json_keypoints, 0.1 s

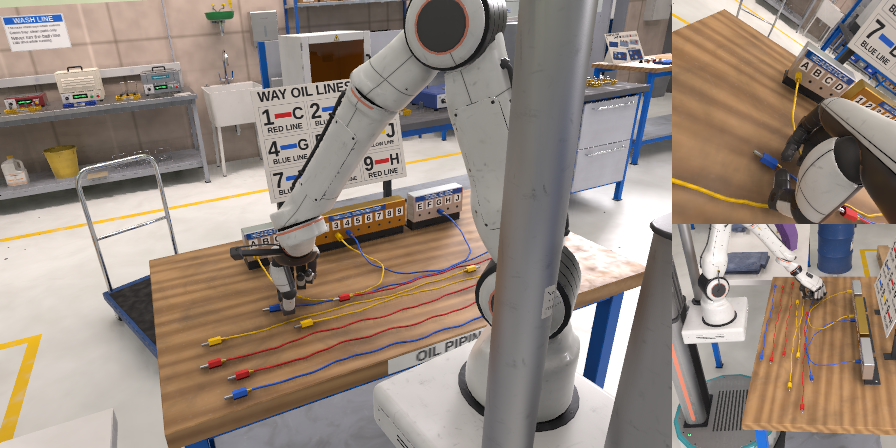R 533 190 6, 1 5 -100, 96 -27 0, 2, tips 24 49 155, 26 85 157, 9 62 105, -14 57 93, -31 56 84. Base. Camera -311 472 590, 82 -41 -41, -47 -88 -6
{"arm": {"points": [531.6, 184.9, 126.3, 522.4, 193.4, 6.4, 543.9, 187.4, 6.4], "thumb": [24.3, 49.5, 154.7], "index": [25.8, 84.7, 157.1], "middle": [8.6, 61.6, 105.2], "ring": [-13.8, 57.2, 93.2], "little": [-30.7, 55.8, 84.1]}, "base": [0.0, 0.0, 0.000]}

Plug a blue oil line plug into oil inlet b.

{"arm": {"points": [530.2, 181.3, 141.5, 521.2, 189.7, 21.6, 542.3, 183.8, 21.6], "thumb": [24.6, 49.6, 154.0], "index": [25.8, 84.2, 157.0], "middle": [8.4, 61.1, 105.1], "ring": [-13.8, 57.0, 93.0], "little": [-30.6, 55.9, 84.2]}, "base": [0.1, 0.1, 0.000]}
